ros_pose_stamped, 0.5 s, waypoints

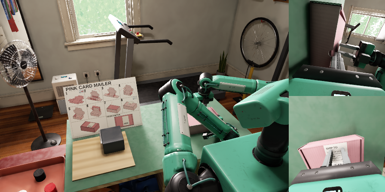R 631 -148 84, 2 0 -100, -4 -100 0, 28. L 544 -141 83, 97 -5 -25, 25 0 97, 0. Base. Camera -248 456 844, 81 -23 -54, -28 -96 -2
right_pose: {position: {x: 0.6308, y: -0.1483, z: 0.0837}, orientation: {x: 1.000, y: -0.022, z: 0.008, w: 0.002}}
right_gripper: {position: 0.0282}
left_pose: {position: {x: 0.5441, y: -0.1411, z: 0.0826}, orientation: {x: 0.569, y: 0.548, z: 0.418, w: 0.449}}
left_gripper: {position: 0.0000}
base: {forward: 0.0000, left: 0.0000, turn_left: 0.000}

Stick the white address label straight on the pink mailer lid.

right_pose: {position: {x: 0.6306, y: -0.1492, z: 0.0751}, orientation: {x: 1.000, y: -0.021, z: 0.003, w: 0.001}}
left_pose: {position: {x: 0.5202, y: -0.1307, z: 0.0955}, orientation: {x: 0.561, y: 0.570, z: 0.406, w: 0.442}}
left_gripper: {position: 0.0160}
base: {forward: 0.0000, left: 0.0001, turn_left: 0.000}
